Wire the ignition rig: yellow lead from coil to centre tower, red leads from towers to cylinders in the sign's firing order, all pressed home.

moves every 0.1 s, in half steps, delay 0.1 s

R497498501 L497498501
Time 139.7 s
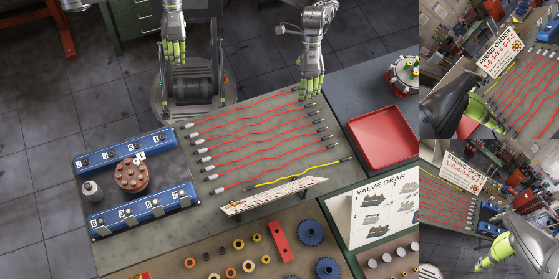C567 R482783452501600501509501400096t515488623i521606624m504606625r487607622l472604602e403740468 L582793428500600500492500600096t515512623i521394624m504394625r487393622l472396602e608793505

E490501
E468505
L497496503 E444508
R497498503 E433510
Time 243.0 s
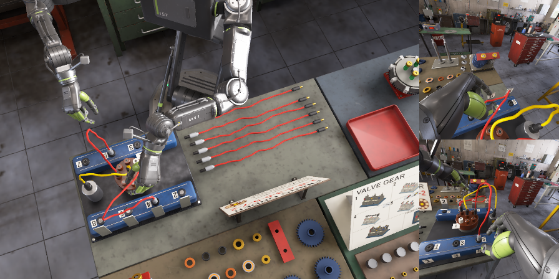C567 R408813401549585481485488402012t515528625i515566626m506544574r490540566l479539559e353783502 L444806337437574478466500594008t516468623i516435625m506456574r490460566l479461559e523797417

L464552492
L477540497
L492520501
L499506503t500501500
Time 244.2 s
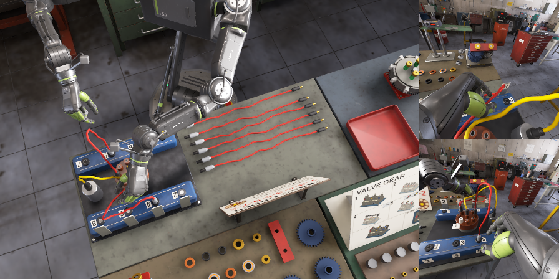C567 R408813401549585481485487402012t515528625i515566626m506544574r490540566l479539559e353783502 L435819334438574475463500593005t515467625i515438625m506456575r490460566l479461560e513799420

Lt500495500i501504500
Lt500495500i501504500
Lt500495500i501504500
Lt500494500i500505500
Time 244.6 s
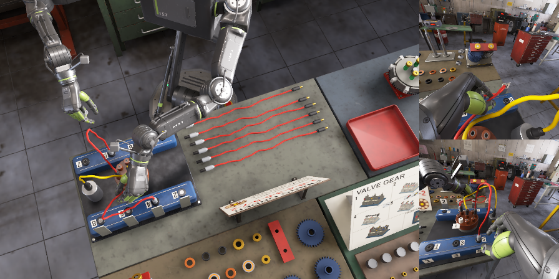C567 R408813401549585481485487402012t515528625i515566626m506544574r490540566l479539559e353783502 L435819334438574475463500593000t515462625i516442626m506456575r490460566l479461560e513799420

Lt500493500i500506500
Lt500493499i500507499
Lt500497498i501509498
Lt501490497i502510497m500500499r500500499l500500499
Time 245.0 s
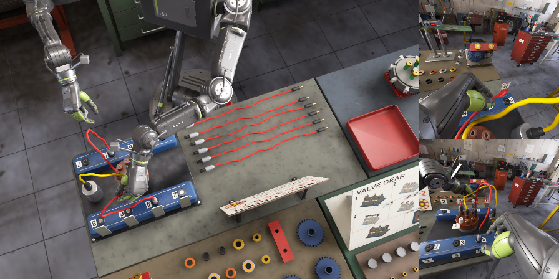C567 R408813401549585481485487402012t515528625i515566626m506544574r490540566l479539559e353783502 L435819334438574475463500593000t514461626i516442627m506456575r490460566l479461560e513799420

Lt501485496i502514496m500500497r500500498l500500498
Lt502480494i503517494r500500497l501500497
Lm500500497r500500497
Lm500500497r500500497l501499497
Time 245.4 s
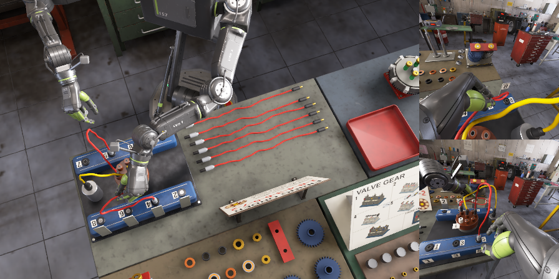C567 R408813401549585481485487402012t515528625i515566626m506544574r490540566l479539559e353783502 L435819334438574475463500593000t515460626i516445626m506456572r490460564l479461558e513799420

Lm500500497r500500497
Lm500500497r500500497l500500498
Lm500500497r500500497l500500498
Lm500500497l500500498
Lm500500497r500499497l500499498
Lm500500497l500499498
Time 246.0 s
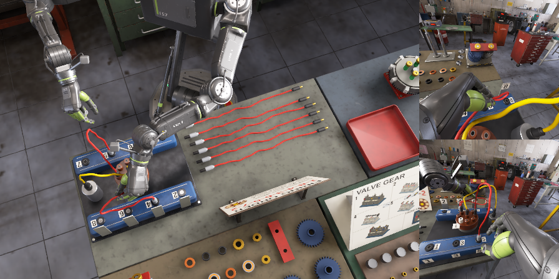C567 R408813401549585481485487402012t515528625i515566626m506544574r490540566l479539559e353783502 L435819334438574475463500593000t515460626i516445626m506456566r491460559l479460554e513799420

L503492501m500500497l500499498
L502470499500498500500m500499498r499499498
L504446498500492500500l500499499
L519446494500480500500m500499499r499499499
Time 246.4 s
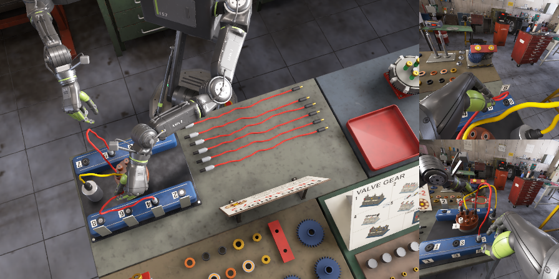C567 R408813401549585481485487402012t515528625i515566626m506544574r490540566l479539559e353783502 L435815333438574474461500592000t515460626i516445626m506456563r490458557l478459552e512798419

L534462487500468500500r500498499
L543478483497462499500
L546488484497462499500
L548492490498460501500t502481494
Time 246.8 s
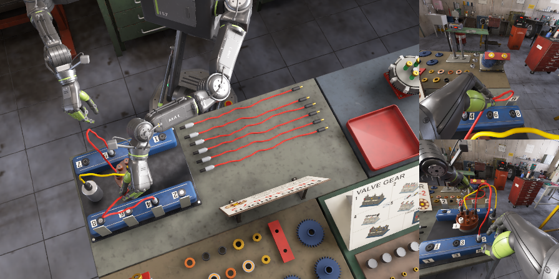C567 R408813401549585481485487402012t515528625i515566626m506544574r490540566l479539559e353783502 L442809331446575461441500581000t514460626i516447626m506455563r490457556l478458551e510793419

L550496494500460500500
L554500498499460498500e494490501
L555504502499460498500
L557508506497460499500
